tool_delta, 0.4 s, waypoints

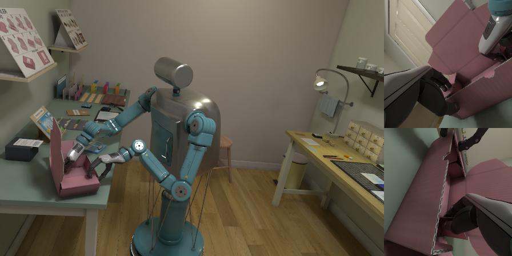R -494 744 1242, -54 84 -3, 0 -3 -100, 0, tips 12 42 124, 20 54 126, 3 54 124. L -316 701 1139, -42 85 -32, 60 53 60, 40, tips 15 -20 124, 21 -75 125, 4 -75 124. Base. Camera 1570, 5 34 94, 99 -16 0

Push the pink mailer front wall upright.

R495496490499502493502t500497500i500503500m501503500 L500504510497500500502t500502500i501500500m500499501
